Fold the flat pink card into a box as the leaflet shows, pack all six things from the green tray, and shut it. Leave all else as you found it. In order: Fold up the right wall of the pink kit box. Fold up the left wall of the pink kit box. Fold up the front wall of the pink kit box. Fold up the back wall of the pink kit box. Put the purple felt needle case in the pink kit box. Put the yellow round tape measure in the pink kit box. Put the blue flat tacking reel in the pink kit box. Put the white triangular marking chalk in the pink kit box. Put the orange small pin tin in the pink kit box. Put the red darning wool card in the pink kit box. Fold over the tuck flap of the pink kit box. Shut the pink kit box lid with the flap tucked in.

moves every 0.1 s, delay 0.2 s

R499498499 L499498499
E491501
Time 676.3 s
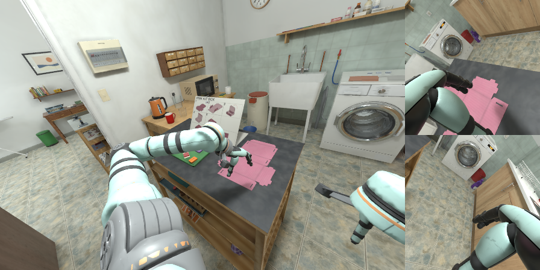C530 R576600286500600500590500543081t513490603i518589604m503590605e582531210 L518601341500600500410500457080t513510603i518411604m503411605e423565335 E565526

R500499498 E469503
R500499498 E437506
L500498498 E404508
E377511
E362512
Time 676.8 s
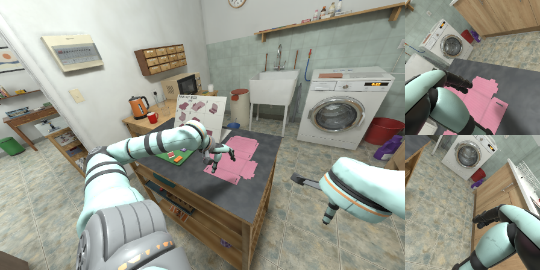C533 R560599301500600500578500562081t513490603i518589604m503590605e583530229 L491600343500600500422500438080t513510603i518411604m503411605e400563315 E552527

E360512
E371511
E393510
E426507
hold
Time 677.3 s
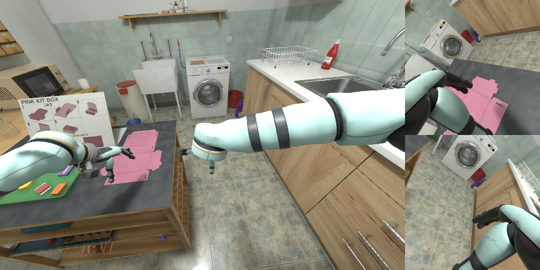C541 R493595323500600500518500598081t513490603i518589604m503590605e558527283 L414596309500600500482500402080t513510603i518411604m503411605e363560228 E510531

hold
hold
hold
hold
hold
hold
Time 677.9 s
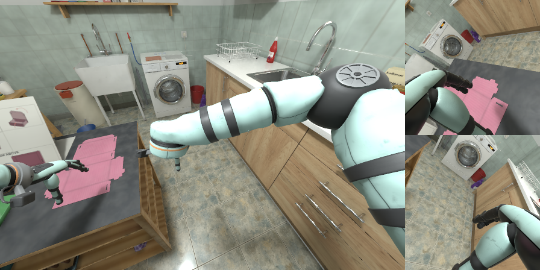C542 R480595321500600500504500600081t513490603i518589604m503590605e550526291 L403596297500600500496500400080t513510603i518411604m503411605e364560210 E502531

B500503504
B499514515
B497529531
B495541545
B493549554
B493552557
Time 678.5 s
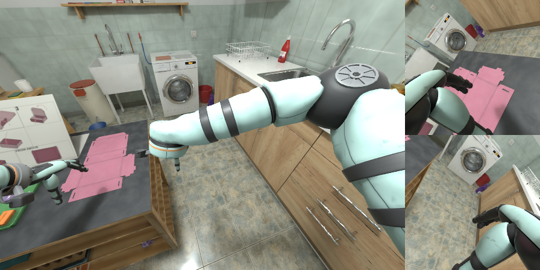C542 R478595321499600500504500600081t513490603i518589604m503590605e546526290 L402595296500600500496500400080t513510603i518411604m503411605e361560209 E502531

B494548553
B495539543
B497525528
B499512513
B501511512
